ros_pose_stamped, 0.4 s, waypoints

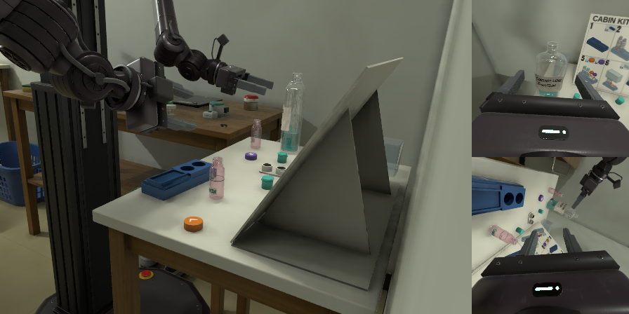R 281 -66 156, 15 93 -34, -38 37 85, 52. L 262 295 163, 94 27 -20, 28 -96 -1, 105. Base. Camera 691 -599 289, -47 83 -31, 86 51 5
right_pose: {position: {x: 0.2814, y: -0.0663, z: 0.1558}, orientation: {x: -0.120, y: 0.809, z: 0.549, w: 0.174}}
right_gripper: {position: 0.0516}
left_pose: {position: {x: 0.2622, y: 0.2955, z: 0.1632}, orientation: {x: -0.769, y: -0.105, z: -0.624, w: 0.091}}
left_gripper: {position: 0.1050}
base: {forward: 0.0000, left: 0.0000, turn_left: 0.000}

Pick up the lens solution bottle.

right_pose: {position: {x: 0.2578, y: -0.0354, z: 0.1381}, orientation: {x: -0.376, y: 0.739, z: 0.448, w: 0.335}}
left_pose: {position: {x: 0.2757, y: 0.2947, z: 0.1555}, orientation: {x: -0.768, y: -0.119, z: -0.623, w: 0.095}}
